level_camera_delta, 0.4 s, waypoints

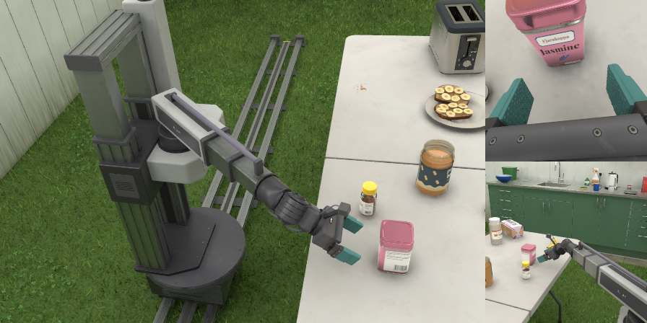R 190 959 816, 82 54 -20, -24 0 -97, 94. Camera 1764, -6 63 77, 100 10 0

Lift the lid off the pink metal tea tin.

R585498484
